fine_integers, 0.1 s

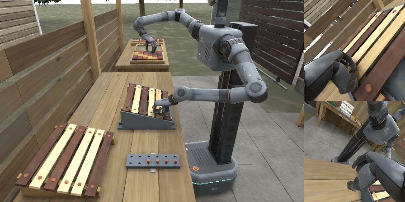R 417 -419 291, 0 1 -100, -77 64 1, 43, tips 17 17 124, 26 77 125, 6 76 125, -15 77 121. L 484 228 64, 24 -5 -97, -85 48 -23, 0, tips 15 -34 107, 25 -55 109, 6 -44 67, -13 -41 60. Base. Camera 692 1239 702, -15 -87 -47, -99 17 -1
41707,-41937,29134,-13380,28400,112,4272,1674,1731,12382,2625,7663,12458,560,7643,12451,-1523,7655,12115,48418,22833,6416,-15018,25367,-2436,0,1518,-3352,10656,2462,-5452,10859,560,-4399,6733,-1335,-4149,6034,0,0,0

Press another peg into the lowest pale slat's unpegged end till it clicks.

41797,-41948,29124,-13382,28405,119,4272,1666,1744,12382,2617,7675,12458,560,7648,12447,-1492,7612,12114,48202,22797,6402,-15103,25369,-2415,269,1718,-3052,10756,2462,-6052,10859,560,-4399,7233,-1335,-4049,6434,-5,0,2
